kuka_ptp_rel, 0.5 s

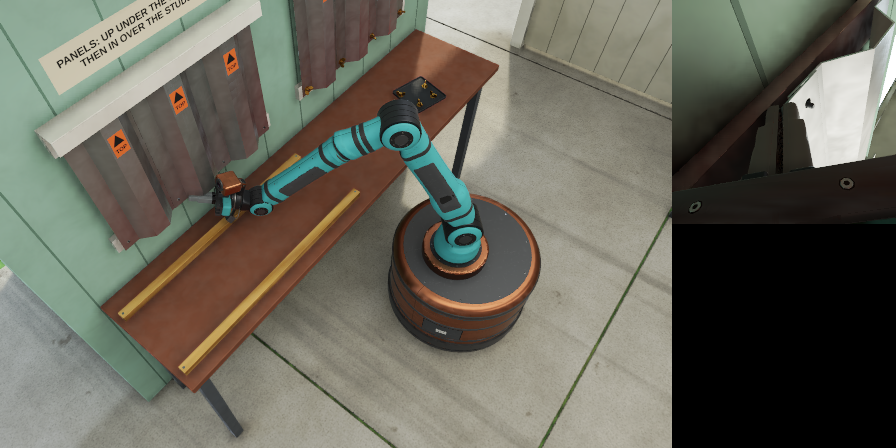R joints 20 22 107 -7 -59 6, 943 -302 923, 92 -23 32, 25 97 0, 2. Base. Camera 905 884 2289, -21 -54 -82, -92 40 -3

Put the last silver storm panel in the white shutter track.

PTP_REL {A1 -0.01, A2 -0.19, A3 0.17, A4 -0.19, A5 1.58, A6 0.25}
GRIP(8.9)
